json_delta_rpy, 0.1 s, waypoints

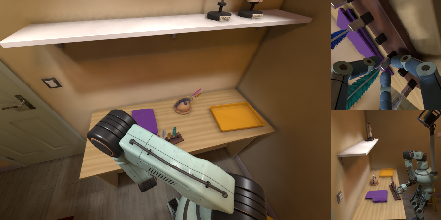R 391 184 53, 81 -9 -58, -19 89 -41, 21, tips 0 -18 146, 16 9 147, -16 9 146. Base. Camera 42 179 834, 60 -26 -76, -40 -92 0

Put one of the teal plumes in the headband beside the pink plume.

{"arm": {"position": {"x": 10.1, "y": 0.6, "z": -5.2}, "rotation": {"roll": -0.4, "pitch": 0.2, "yaw": 0.1}, "thumb": {"thumb_x": 0.0, "thumb_y": 0.8, "thumb_z": 0.0}, "index": {"index_x": -0.2, "index_y": -0.7, "index_z": -1.1}, "middle": {"middle_x": 0.0, "middle_y": 0.1, "middle_z": 0.0}}, "base": {"forward": 0.4, "left": -0.2, "turn_left": 0.0}}
